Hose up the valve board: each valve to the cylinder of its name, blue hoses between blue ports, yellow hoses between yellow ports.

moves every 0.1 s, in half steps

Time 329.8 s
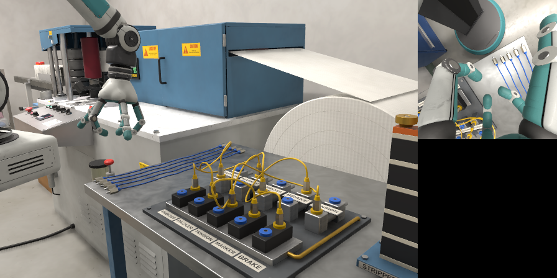C516 R436561476485597483569523569041t500471633i613463629m517523633r483523633l388463629e393431430

R471594519499520507500
R493600505498514505500
R502590499
R502574499
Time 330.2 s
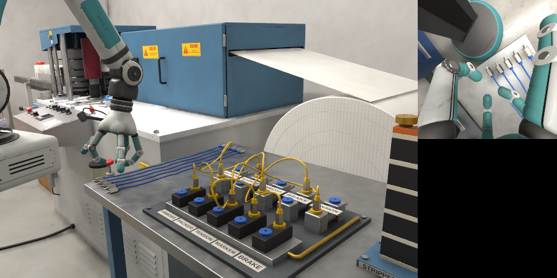C516 R434581478480596482574526562041t500471633i613463629m517523633r483523633l387463629e405436445

R499554498
R499536498
R501518497
hold
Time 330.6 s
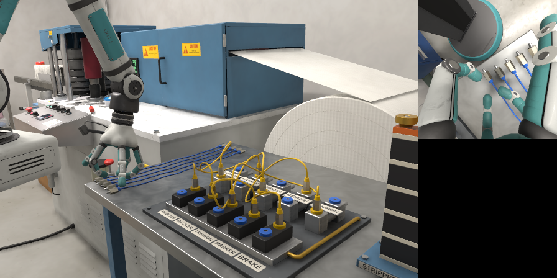C516 R434588478480597483574526563041t500471633i613463629m517523633r483523633l387463629e411440451

hold
R499498498
R499502498500502500500
R497522493502506499500
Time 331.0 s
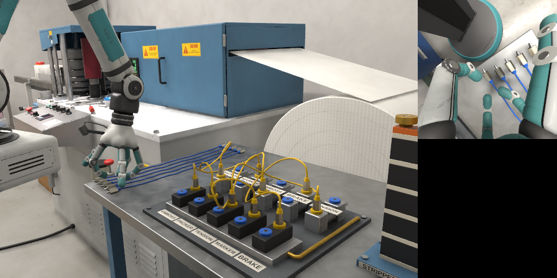C516 R434589478480597483574526562041t500471633i613463629m517523633r483523633l387463629e411440451

R494542490502508499500
R494540492
R498526496
R501514497
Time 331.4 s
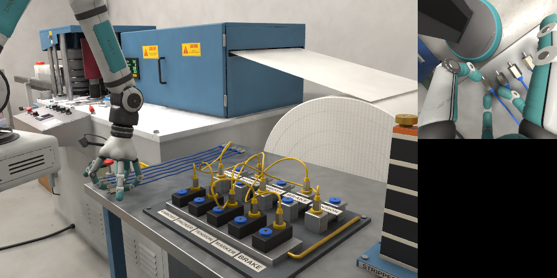C516 R433597477480597484576525560041t500471633i613463629m517523633r483523633l387463629e416443455

R499506498t500502500m499499500r501499500
R499504498t500506500m497496500r503496500
hold
R499502498t500505500m497496500r503496500
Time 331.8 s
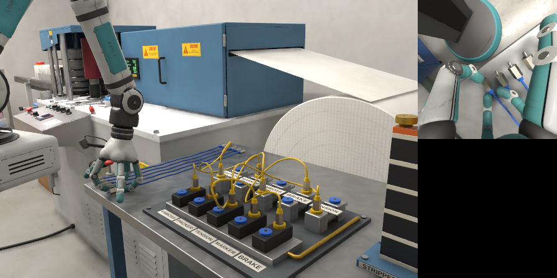C516 R433598477480597485576525560033t500477633i613463629m515520633r486520633l387463629e417444456

Rt500504500m497496500r503496500
R498502496t500504500m497496500r503496500
R500500496t500504500m497496500r503496500
R500494496t500502500m497496500r503496500
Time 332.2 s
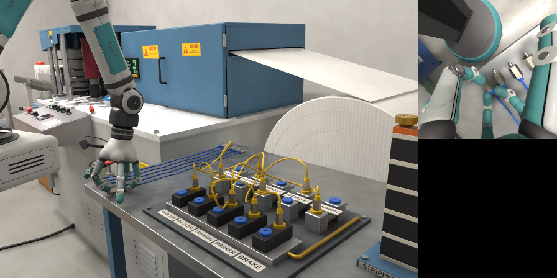C516 R433598477480597485576525560023t500481633i613463629m512516633r488516633l387463629e417444456

R499484498t500499500m497496500r503496500
R499468498t500501499m499500499r501499499
R499456498t500504498i498501502m498498498r502498498l502501502
R499456498t500506497i495502505m497497497r503497496l506502505
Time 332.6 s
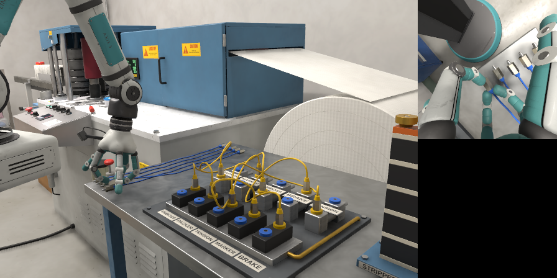C516 R433591476480597485576525560021t500482632i612464630m512515633r489515633l388464630e413441452

R499464498t500506496i494502505m496496496r504496496
R501480497t500505497i494502505m496496497l506502505
R502492499i494502505l506502505
Ri494502505l506502505
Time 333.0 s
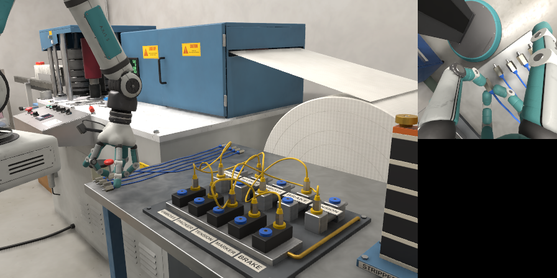C516 R433587477480597484576525560020t500482632i605466636m512514633r489514633l395466636e410439449

Ri494502504l506502504
R501496497t500505496i494502504l506502504
R510476494501498497500t500506496i493502504m495496496l506502504
R523450488503496497500i493502504l507502504
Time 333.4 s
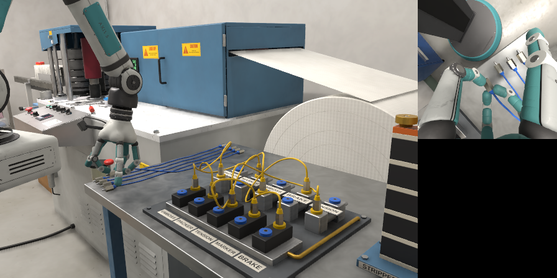C516 R434583476481597485576524561020t500483632i598468641m512514633r489514633l402468641e408438447

R534424482506492493500i493502504l507502504
R543406478506488489500i494502503
R552398474509486485500i495502502l504502502
R561400470511486485500
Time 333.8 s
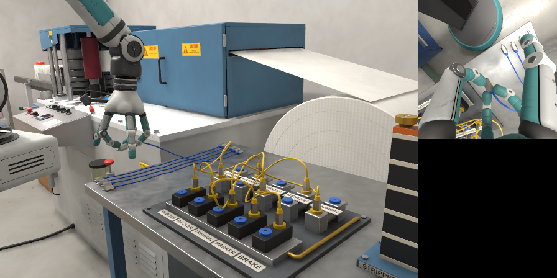C516 R445563471491599490571513569020t500483632i590471644m512514633r489514633l409470644e395432432

R572408466511484485500l503501501
R582416462513482484500
R589430459515480483500
R596442456516480482500
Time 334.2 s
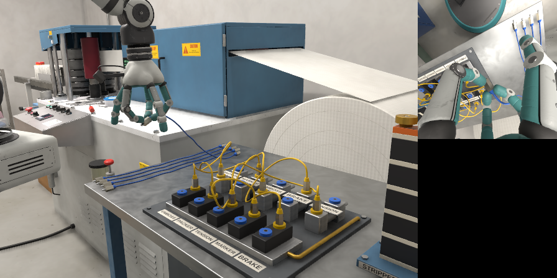C516 R464545463504600501561496579020t500483632i589471645m512515633r489514633l411471645e385430422

R604458452516480482500
R609470450518480482500
R611484449519480483500
R613494449519480483500
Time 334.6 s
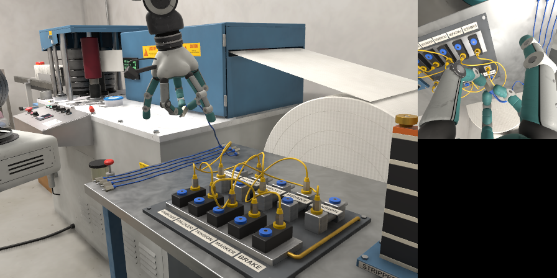C516 R489539453515597518547477585020t500483632i589471645m512515633r489514633l411471645e390431423

R614500450519480483500
R613502449520480485500
R613506449521482487500
R613510449521482489500
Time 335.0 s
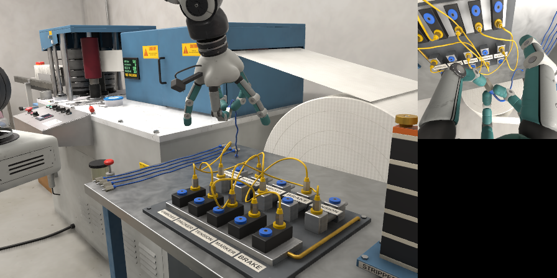C516 R514540442520591535531460586020t500483632i589471645m512515633r489514633l411471645e409434422

R612518451521484489500
R606532454520486490500
R593550457517486493500
R577566466515488494500
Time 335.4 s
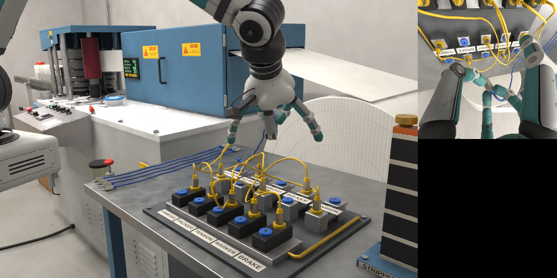C516 R537548432520584550519447583020t500483632i589471645m512515633r489514633l411471645e433445415

R550576479513492495500
R524574490509494496500
R506558498
R498540501501500497500
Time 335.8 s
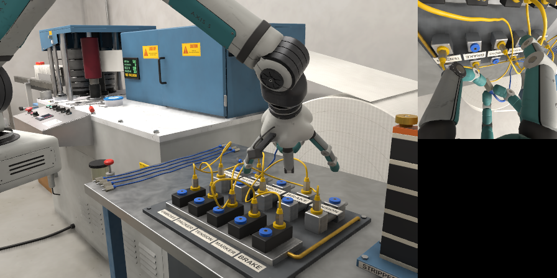C516 R542563429520581555514442580020t500483632i589471645m512515633r489514633l411471645e445456410

R497520503
hold
hold
hold
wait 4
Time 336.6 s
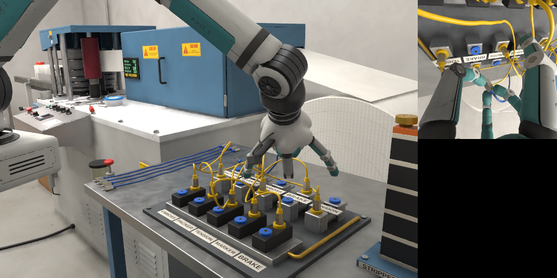C516 R542564430520581555514442580020t500483632i589471645m512515633r489514633l411471645e446457410

R496516502m494497496r504497497
R494536502502498499500
R496550502
R498556501
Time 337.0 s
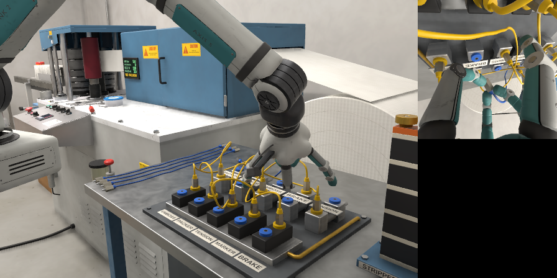C516 R542572430520580556513441580020t500483632i589471645m512515633r488515633l411471645e449460410

R498548501
R497534499
R497520499
R497512499m496496497r504495497
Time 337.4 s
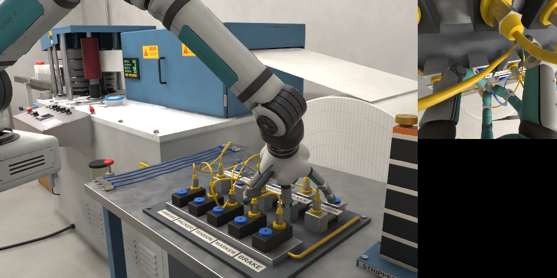C516 R542580430520580556513441580020t500483632i589471645m512515633r488515633l411471645e453464409

R497508499
R497506497
R496504495
hold
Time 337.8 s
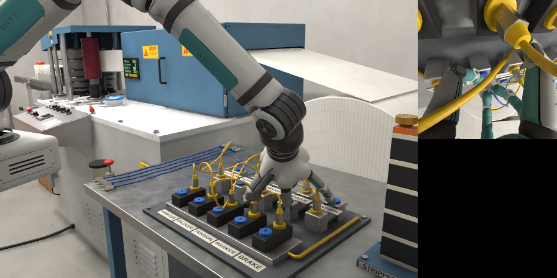C516 R542582430520580556513441580020t500484632i589471645m512515633r488515633l411471645e453465409

R496504495
hold
R497502493
hold
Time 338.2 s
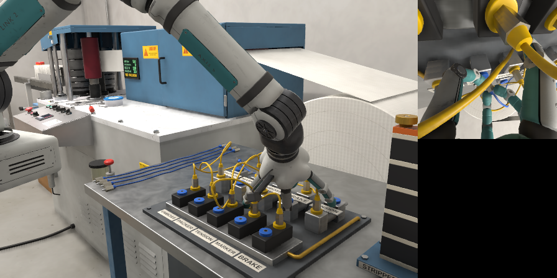C516 R542582429520580556513441580019t500486630i589471645m512516633r488515634l411471645e453465408

R495504493t500502499i500500501m495494496r505494495
R494504492
R494502492
Ri499500500
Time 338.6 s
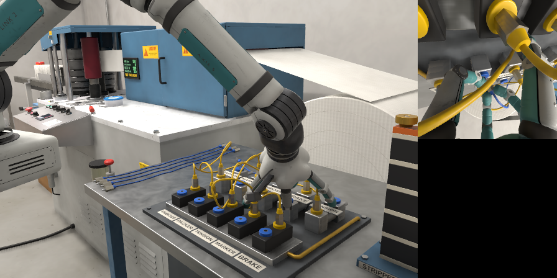C516 R542581429520580556513441580018t500488629i590471645m512516633r488515634l411471645e453465408

hold
R498498501500500500500t500499501i500499499m496495497r505495497l499500500
Rt500498501i505498498m496496497r504496497l496499498
Ri507498497l494498497
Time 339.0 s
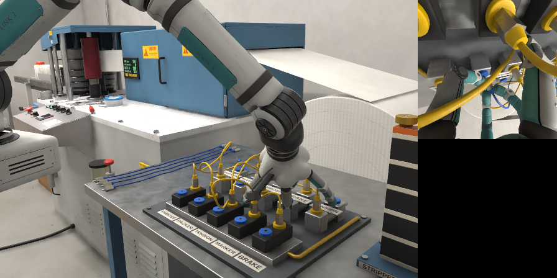C516 R542581429520580557513441579016t500488630i590471645m512514633r488514633l410471645e453465408

Rt500500501i506498497m496497497r504497497l494498497
Rt500501500i502499499r505496497l497499499
Rt500502499i499500500m495496497l501500500
Ri498501501r505496497l504501502
Ri497501501
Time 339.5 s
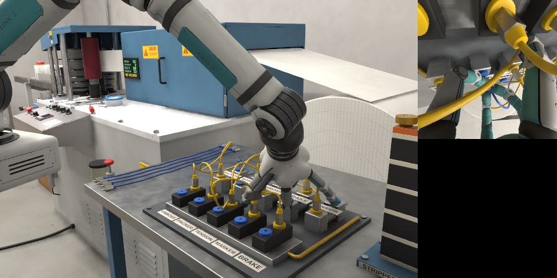C516 R542581429520580557513441579015t500488629i593470643m512513633r488513632l407470643e453465408

Ri497501502r505496497l503501502
Rt500501500i497501501l503501501
Rl503501501
hold
Ri499500500m495496497
Rr506496497
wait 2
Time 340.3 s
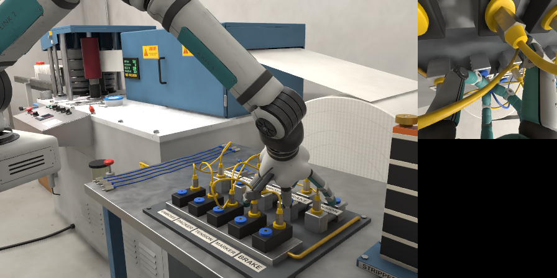C516 R542581429520580557513441579014t500489629i589471645m512513633r489513633l411471645e453465408

hold
Rt500501500r505496497
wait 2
Rm494496497r506495497
hold
Rm494496496r506495496
R498506494498500501500t500503498i501500500m492493494r508493494l499500500
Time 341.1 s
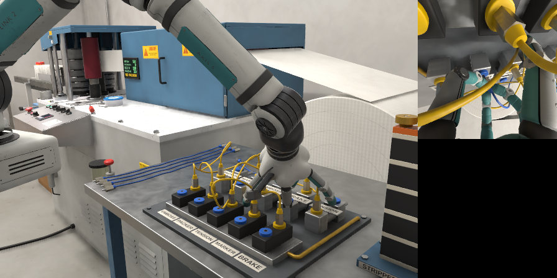C516 R542580429520580557513440579013t500490629i589471645m512512633r489512633l411471645e453465408

R496510491494502502500t500504497m492493493r508492493
R496510491491502504500m492492493
R495510493488500503500l501500500
R496508495482500503500t500501500i499500500m492493494
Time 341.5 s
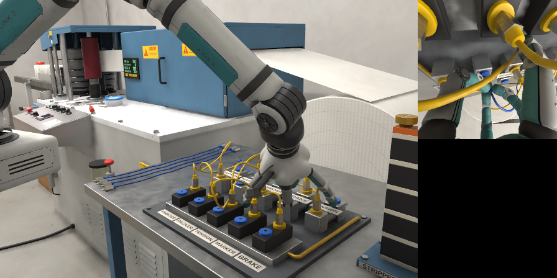C516 R542581428520583552514445582010t500494627i590471645m511512632r489511632l410471645e452464409

R497506497476500506500
R496504502472500510500t500499501i501499499m494495496r506495496l498499500
R498502505467498514500t500496503i506498497m495497498r505497498l495498498
R500500504467496514500i510497495m496498499r505498499l492497496
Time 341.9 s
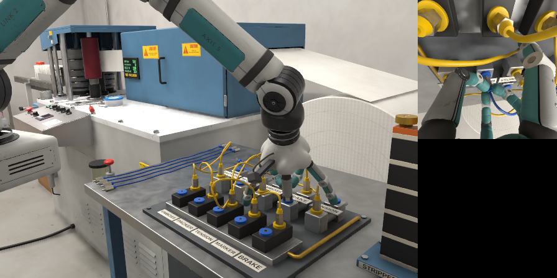C516 R541580427514593534516464592009t500492628i588471645m511511631r489510632l409470644e451462414

R499498503471496514500i512496494l491497495
R498498501473498513500i510497495l491498495
R499498498473498513500i507498496r504499499l494498496
R499498498474500511500t500501500m496498499
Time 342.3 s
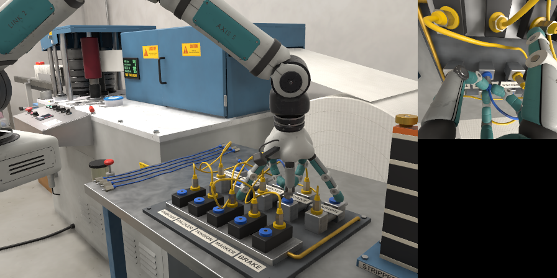C516 R542580427504599514517485597009t500489630i601467639m510510632r491509631l399467639e453464420

R499498498474500506500i500500499m496498498r503498498l499500499
R497498499482500503500t500502499i498500501m496498498r503498498l501500501
R497498499492500501500t500503498i497501502m496497497r504497497l502501502
Ri497501502l503501502
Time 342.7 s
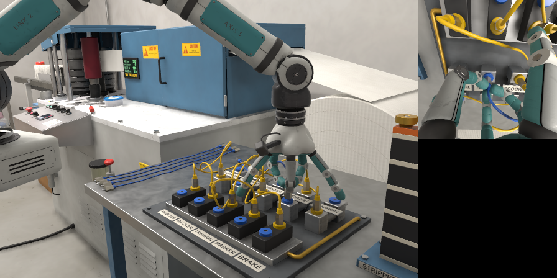C516 R542580427500600502517498599008t500490630i600467639m509510631r492509631l399467639e454465423

Rt500504497i497501502m496496497r504496497
Ri497501502
R497500499498500501500t500505496i499500501m495495496r505495496l501501501
Ri501500500l500500499
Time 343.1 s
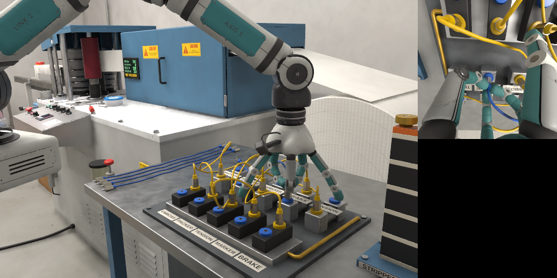C516 R542579427500600501517499599007t500490631i597468641m509510632r492509632l402468641e454465423

R498502501497500499500t500506495r505495495
R497504499i501500499m495494495r506494495l499499499
R496508500498500501500t500507495m494494495
R496512500t500507494m494493494r506493494l499500500
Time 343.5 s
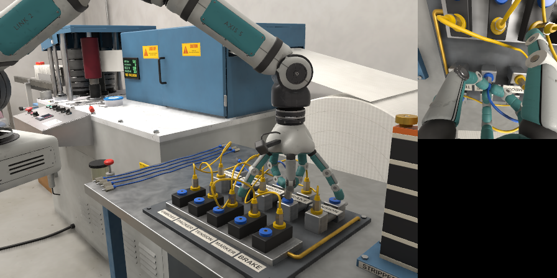C516 R542580427500600500517500599007t500490630i598468640m509510631r492509631l401467639e454465424

R496518500
R495522498t500508494i499500500l501501501
R495522498t500509493i499500501r507493493l502501501
R495524498i498500501m493492493r507492493
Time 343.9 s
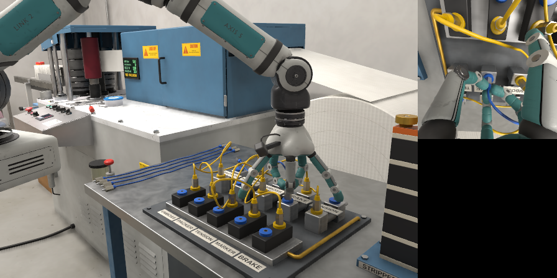C516 R542581427501600500517500599008t500490630i598468640m509510631r492509631l402468640e454465424

R495526498t500510493m492492493r508492493l502501501
hold
Ri498501501m492490492r508490492l502500501
hold
Rt500511493i498501502m491490492r509490492l503501502
R495516498
R497506499500500500500t500512492i498501502m491489491r509489491l503501502
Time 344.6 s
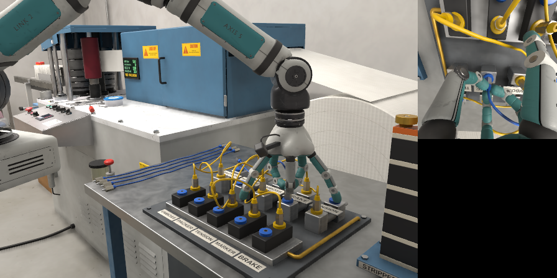C516 R542581427501600500517500599008t500490629i595469642m509510631r492510631l406469642e455465424

R497500499
R499498498t500512490r509489489
R499498498t500506495m495494495r505494495
Rt500500499i501499499m500500499r500500499l499500499
Rt500499499
R497498499t500498499m501501499r499501499
